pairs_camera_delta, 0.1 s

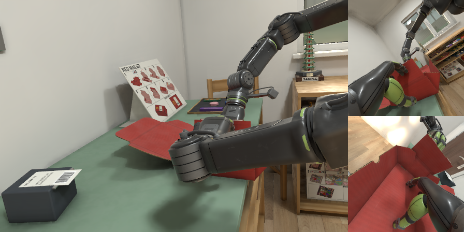R 177 108 867, 1 96 26, -44 24 -87, 96, tips 16 -13 122, 24 106 124, 7 107 125, -10 40 66, -21 39 60. L 121 75 677, 32 50 81, -15 87 -48, 72, tips 15 -4 124, 24 -91 126, 6 -90 125, -10 -40 66, -21 -39 59. Base. Camera 1132, -10 -96 -25

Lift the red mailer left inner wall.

R: position x=+9 y=+14 z=+5 rotation rx=-0.3 ry=-0.1 rz=-1.0 grip=-7 thumb thumb_x=+2 thumb_y=+6 thumb_z=+1 index index_x=+0 index_y=+0 index_z=+1 middle middle_x=+1 middle_y=-7 middle_z=+2 ring ring_x=+0 ring_y=+0 ring_z=+0 little little_x=+0 little_y=+0 little_z=+0 | L: position x=-6 y=+2 z=-14 rotation rx=-4.4 ry=+0.4 rz=+2.2 grip=+1 thumb thumb_x=+0 thumb_y=+0 thumb_z=+0 index index_x=+0 index_y=-1 index_z=+0 middle middle_x=+0 middle_y=+0 middle_z=+0 ring ring_x=+0 ring_y=+0 ring_z=+0 little little_x=+1 little_y=+0 little_z=+0 | base forward=+0 left=+0 turn_left=+0.0
